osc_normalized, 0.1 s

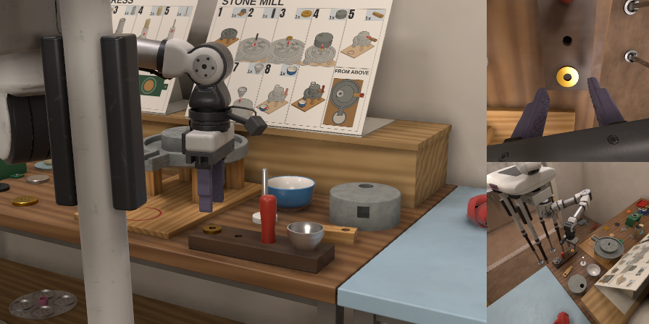R 568 -100 79, 0 1 -100, -100 -3 0, 48. Camera -526 -517 435, 92 30 -24, 31 -95 -1

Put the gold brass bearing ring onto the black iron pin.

[0.000, -0.001, -0.010, 0.000, 0.000, 0.000, 0.13]
